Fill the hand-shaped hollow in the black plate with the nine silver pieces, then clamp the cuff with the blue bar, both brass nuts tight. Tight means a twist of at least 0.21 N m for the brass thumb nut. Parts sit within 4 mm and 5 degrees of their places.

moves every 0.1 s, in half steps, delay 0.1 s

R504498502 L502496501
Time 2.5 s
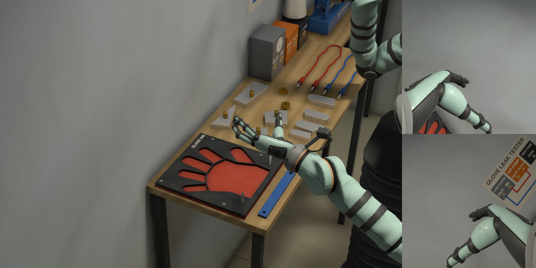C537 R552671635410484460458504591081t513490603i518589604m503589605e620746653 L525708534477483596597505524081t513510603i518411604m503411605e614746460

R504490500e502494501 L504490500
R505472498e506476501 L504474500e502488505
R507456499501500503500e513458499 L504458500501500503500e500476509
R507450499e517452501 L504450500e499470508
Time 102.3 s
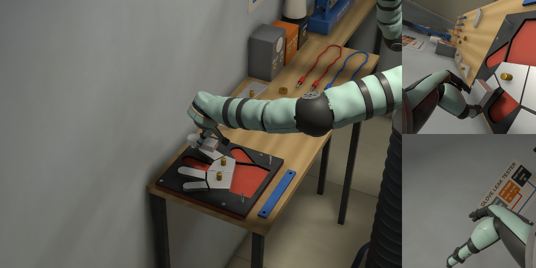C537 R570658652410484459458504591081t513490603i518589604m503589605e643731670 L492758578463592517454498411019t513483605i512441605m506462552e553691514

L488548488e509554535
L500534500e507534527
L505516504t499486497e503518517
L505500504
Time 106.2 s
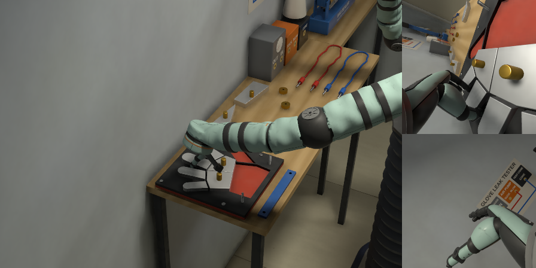C537 R570658652410483459458505591081t513490603i518589604m503589605e643731670 L490771576462590520453500412027t512488605i512435605m506462553e556706521

L513438519498492499500t501507500i501491500m500501507
L523432541499484497500t501511500i501488500m500500505
L535452568498472495500i500491500m499499504
L547478591499462493500t500506500
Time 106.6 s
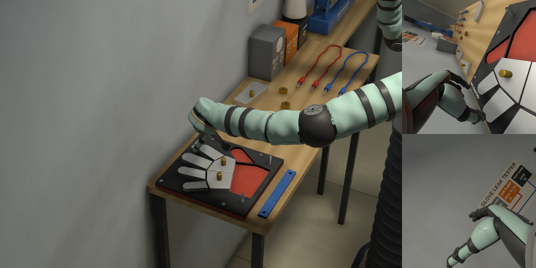C537 R570658652410483459458504591081t513490603i518589604m503589605e643731670 L493759582462591515462499408040t513496605i513424605m506464560e555699514

L551490602499458493500m500500502
L552494603501458494500
L551496600501458494500
L551496600501458492500
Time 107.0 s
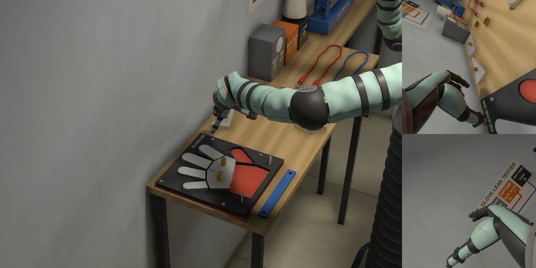C537 R570658652410483460458505591081t513490603i518589604m503589605e643731670 L504758603464593502492499400045t513500605i513421605m505464562e552691520

L551494602501458492500
L551494602501456494500
L550494599502456495500
L550494599502456495500
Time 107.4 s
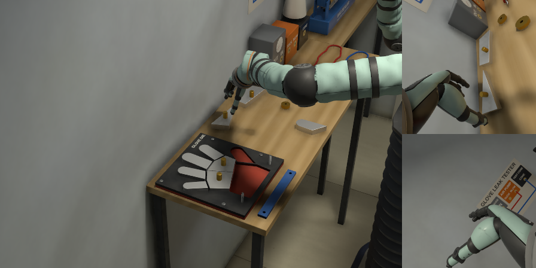C537 R570658652410483460458505591081t513490603i518589604m503589605e643731670 L515758625470595492524499403045t513500605i513421605m505464562e551689537

L548496598502456495500e528518609
L548496598504456495500e538514614
L548498594504458495500
L544500588504460495500
